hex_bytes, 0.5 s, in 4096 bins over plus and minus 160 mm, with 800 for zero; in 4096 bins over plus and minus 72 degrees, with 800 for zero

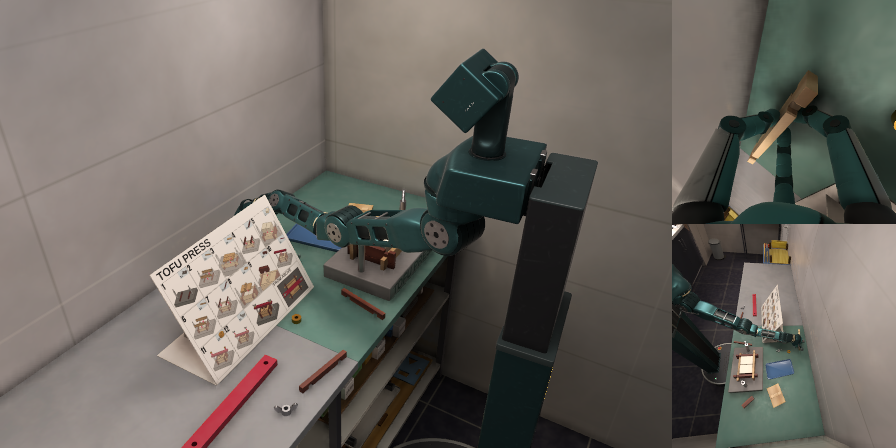R -318 968 1456, -47 88 4, 68 39 -61, 17, tips 0 -14 153, 15 9 154, -16 9 154. Base. Camera 1001, 0 53 85, 100 1 0

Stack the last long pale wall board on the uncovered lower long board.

7587045CC800800800FCF800800800800800800800800800800800800
